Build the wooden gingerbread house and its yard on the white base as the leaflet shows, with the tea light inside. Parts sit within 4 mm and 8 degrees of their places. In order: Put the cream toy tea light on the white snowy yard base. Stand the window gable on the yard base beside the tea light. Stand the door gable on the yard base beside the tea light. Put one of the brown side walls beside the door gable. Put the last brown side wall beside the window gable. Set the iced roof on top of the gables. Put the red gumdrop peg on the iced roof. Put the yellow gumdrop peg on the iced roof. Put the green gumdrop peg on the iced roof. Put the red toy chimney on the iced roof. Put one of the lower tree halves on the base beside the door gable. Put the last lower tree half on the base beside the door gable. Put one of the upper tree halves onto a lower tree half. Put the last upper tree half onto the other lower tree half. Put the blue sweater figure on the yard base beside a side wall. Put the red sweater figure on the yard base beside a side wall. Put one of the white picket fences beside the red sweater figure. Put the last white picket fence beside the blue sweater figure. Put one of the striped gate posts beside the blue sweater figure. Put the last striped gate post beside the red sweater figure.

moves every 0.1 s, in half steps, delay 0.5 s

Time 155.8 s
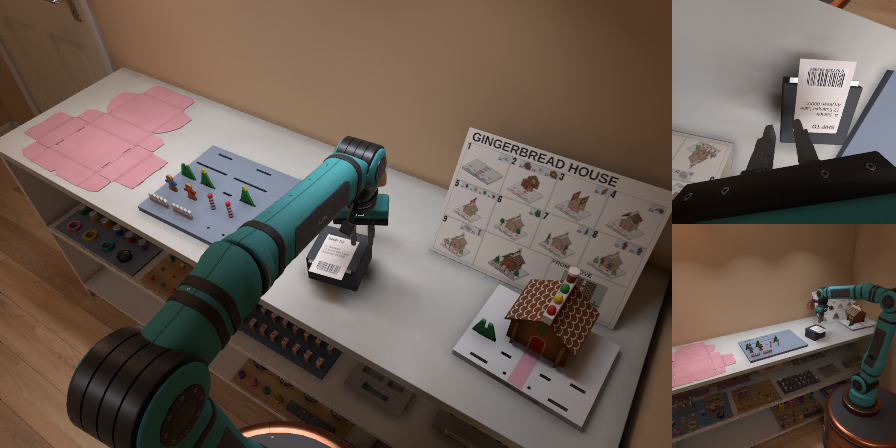C546 R498714443503600507402501519025

R357500601507572497500
R357500601507572497500
R359500603505572496500
R360500601503572495500
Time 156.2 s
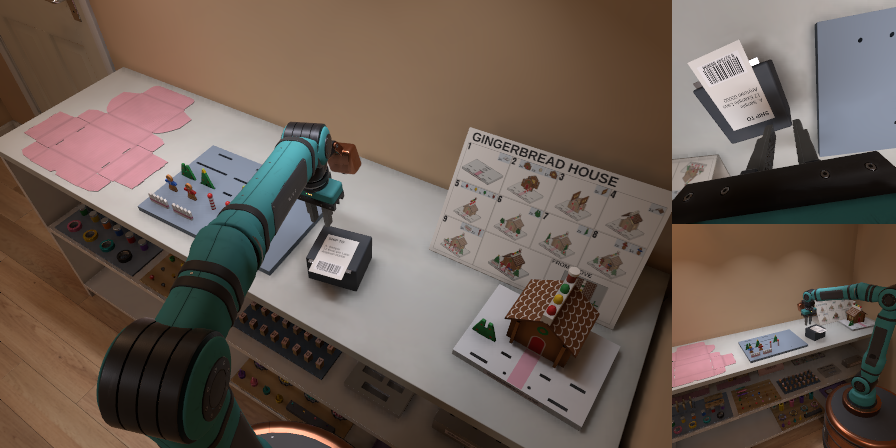C546 R476714460507599509417501556025

R360500601503572495500
R359498598502572497500
R359500598502572497500
R359500598501572496500
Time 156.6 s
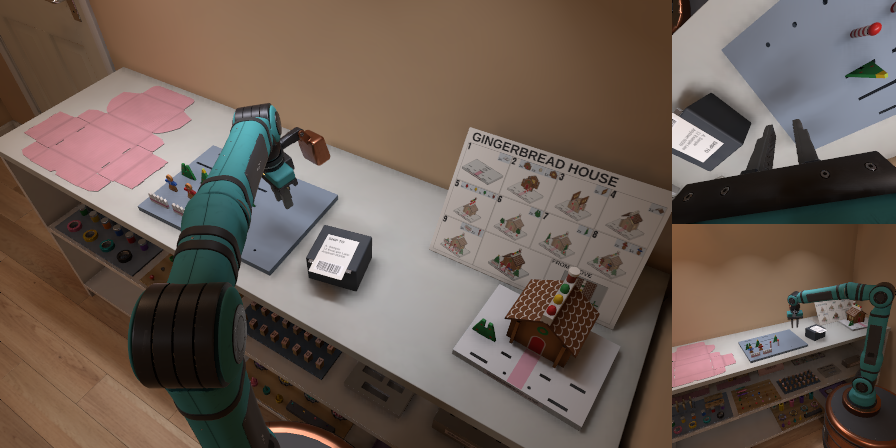C546 R453714476513599508446500584025

R359504598501572496500
R360506596499572494500
R361510595499570494500
R364514594498568496500
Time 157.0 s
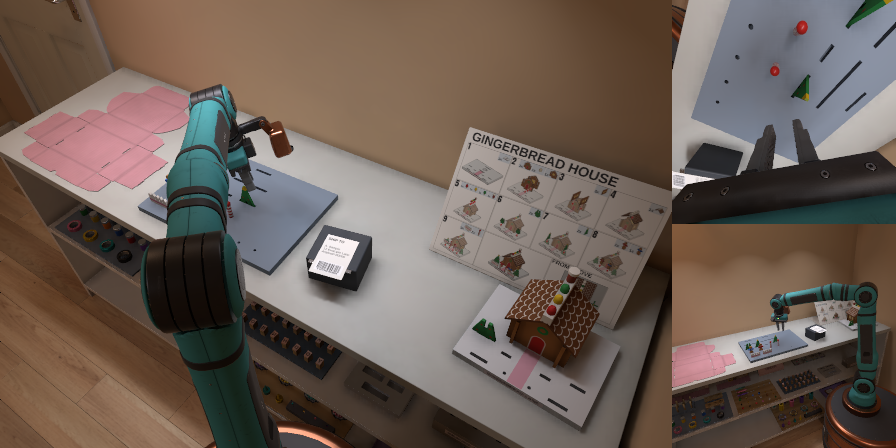C546 R434714491518598504478500598025

R374520587499556497500
R394526576498540499500
R424532552500522500500
R453532534
